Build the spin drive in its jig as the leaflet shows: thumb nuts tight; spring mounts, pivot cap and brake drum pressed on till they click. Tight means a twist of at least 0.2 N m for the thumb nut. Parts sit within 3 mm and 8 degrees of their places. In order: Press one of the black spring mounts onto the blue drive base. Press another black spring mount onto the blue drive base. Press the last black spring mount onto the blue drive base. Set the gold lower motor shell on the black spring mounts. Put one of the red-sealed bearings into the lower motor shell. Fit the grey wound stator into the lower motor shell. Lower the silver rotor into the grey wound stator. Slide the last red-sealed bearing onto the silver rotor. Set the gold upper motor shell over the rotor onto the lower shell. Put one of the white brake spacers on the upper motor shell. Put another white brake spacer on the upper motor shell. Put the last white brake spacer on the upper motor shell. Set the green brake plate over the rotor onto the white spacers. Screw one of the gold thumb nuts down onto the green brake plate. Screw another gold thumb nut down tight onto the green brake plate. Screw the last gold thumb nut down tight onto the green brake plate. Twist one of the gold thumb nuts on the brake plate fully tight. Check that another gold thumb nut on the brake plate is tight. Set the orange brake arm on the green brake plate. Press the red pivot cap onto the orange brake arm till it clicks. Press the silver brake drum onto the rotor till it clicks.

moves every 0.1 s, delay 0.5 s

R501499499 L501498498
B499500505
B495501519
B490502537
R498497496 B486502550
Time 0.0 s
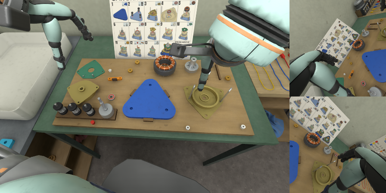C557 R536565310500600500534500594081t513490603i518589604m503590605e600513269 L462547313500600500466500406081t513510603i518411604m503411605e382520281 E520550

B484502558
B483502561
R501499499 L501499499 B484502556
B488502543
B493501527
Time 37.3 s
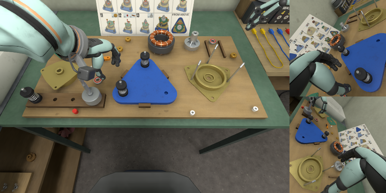C560 R577553324500600500419500558081t513490603i518589604m503590605e627513246 L474573315501600500453500412044t513489604i520432605m505432605e396505275 E500546

L450499493500494501500
L451500489500494501500
L452502485500493501500
L454505481500493501500
L457509480500494501500
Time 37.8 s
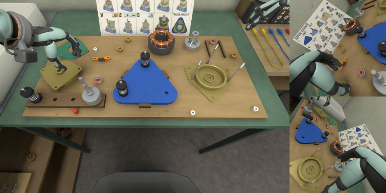C560 R577553324500600500419500558081t513490603i518589604m503590605e627513246 L447570319501600500464500407044t513489604i520432605m505432605e380512256 E500546

L465515482499495501500e496517468
L474520485499495501500
L485519490
L494514495
L498507498500499500500
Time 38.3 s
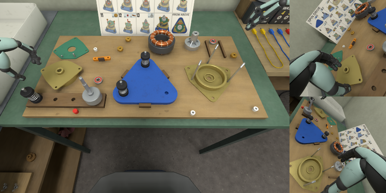C560 R577553324500600500419500558081t513490603i518589604m503590605e627513246 L421572312501600501475501403044t513489604i520432605m505432605e370521232 E500546

hold
hold
hold
L502504499
L503510499500500501500
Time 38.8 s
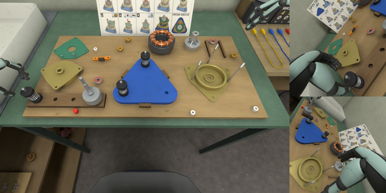C560 R577553324500600500419500558081t513490603i518589604m503590605e627513246 L411581306500600500481500402044t513489604i520432605m505432605e369527220 E500546

L502513498
L500515498
L500518499
L500519499
L500515499
L500510499
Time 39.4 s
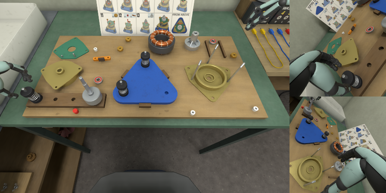C560 R577553324500600500419500558081t513490603i518589604m503590605e627513246 L412584306500600500481500402044t513489604i520432605m505432605e369527221 E500546

L500505499
hold
hold
Lt500497500i500503500m500503500
Lt500495500i500505500m500505500
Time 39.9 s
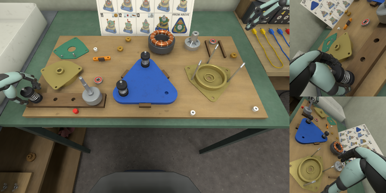C560 R577553324500600500419500558081t513490603i518589604m503590605e627513246 L412594306500600500481500402044t513489604i520432605m505432605e369526224 E500546

Li500505500m500505500
Lt500496500i500505500m500505500
Lt500496500i500506500m500505500
Lt500496500i500506500m500505500
Lt500496500i500506500m500505500
Lt500496500i500506500m500505500
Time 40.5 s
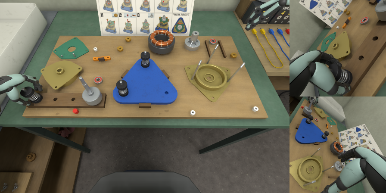C560 R577553324500600500419500558081t513490603i518589604m503590605e627513246 L412596306499600500481500402040t513487604i520435605m505435605e369525225 E500546

Lt500496500i500506500m500505500
Lt500501500i500501500m500505500
Lt500497499i499503499m500502499
Lt501489498i499505498m500504498
Lt501484496i498508498m500506497
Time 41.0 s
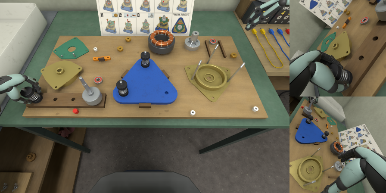C560 R577553324500600500419500558081t513490603i518589604m503590605e627513246 L412596306499600500481500402026t513481604i520443606m505442605e369525225 E500546

Lt501487497i499506498m500505498
Lt501487497i499507498m500506498
hold
Li499508498
Lt501487497
hold
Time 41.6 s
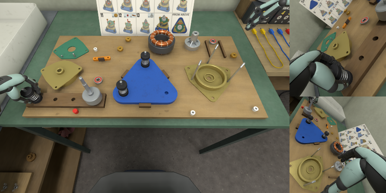C560 R577553324500600500419500558081t513490603i518589604m503590605e627513246 L412596306499600500481500402021t513480604i520446606m505446605e369526225 E500546

L500497499
L500491499
L502485500
L509479506
L519476513500502500500t502486497m500506498
L531480520500504500500
L539487524500504500500t502485496i498508497
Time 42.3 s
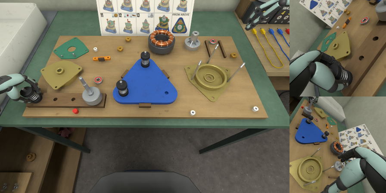C560 R577553324500600500419500558081t513490603i518589604m503590605e627513246 L412595306499600500481500402021t513479604i521446606m505446605e369525225 E500546

L543491525500504500500i498509497
L545493523501504499500t502483495m499507497e519482553
L546495520501504499500
L547496518501505500500
L549497515501505500500
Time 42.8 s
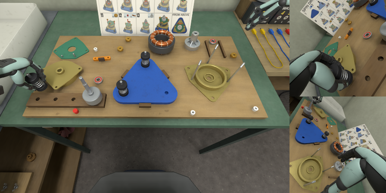C560 R577553324500600500419500558081t513490603i518589604m503590605e627513246 L422585313499600500477500403021t513479604i521446606m505446605e370522233 E500546

L549498512500504499500
L550498508500504499500e534491538
L551498504501505500500e537491535
L551498499501505500500e538493531
L550499495501504499500
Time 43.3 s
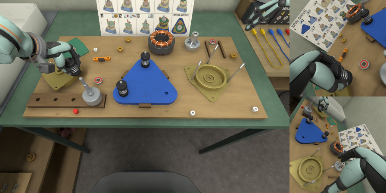C560 R577553324500600500419500558081t513490603i518589604m503590605e627513246 L447583326499600500470499405020t513479604i520446605m505446605e381514261 E500546

L549500491501504499500
L549499488500505499500
L548500485500505500500
L547501482501505500500
L546502480501504499500
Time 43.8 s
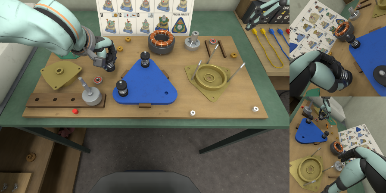C560 R577553324500600500419500558081t513490603i518589604m503590605e627513245 L475583328499600500462499408020t513479604i520446605m505446605e400508281 E500546

L544504479500504499500t501484495e541500510
L538507479500504499500
L531510481500504499500
L519512488
L508511494
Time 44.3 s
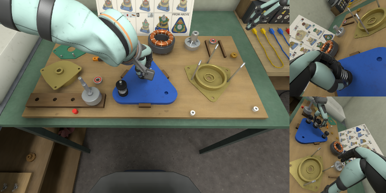C560 R577553324500600500419500558081t513490603i518589604m503590605e627513245 L503584321498600500454499411020t513479604i520446605m505446605e423507292 E500546

L502506497
L499501498
hold
hold
hold
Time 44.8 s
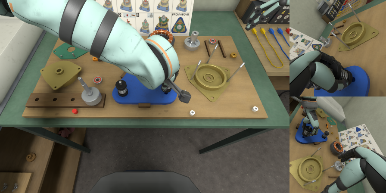C560 R577553324500600500419500558081t513490603i518589604m503590605e626513246 L519590312499600500449499414020t513479604i520446605m505446605e441509296 E500546

hold
hold
L498498500
Lt500484495
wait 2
L499502498
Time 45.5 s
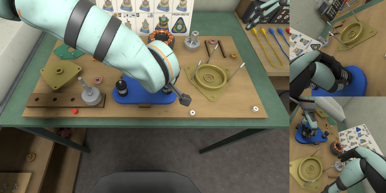C560 R577553324500600500419500558081t513490603i518589604m503590605e627513245 L520591312499600500449500414020t513479604i520446605m505446605e443511297 E500546

L500506498
L500506499
L499505499
L499504499
L499503499
